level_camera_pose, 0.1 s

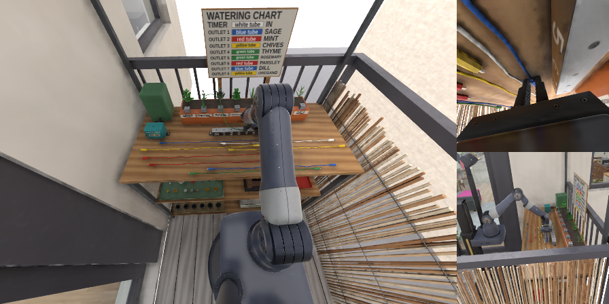R 246 681 595, 64 77 2, -4 0 100, 13. Base. Camera 697, 0 81 58, 100 0 0
R561670399564577502496500600013 B500500500

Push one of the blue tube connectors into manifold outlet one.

R561671399564577502496500600000
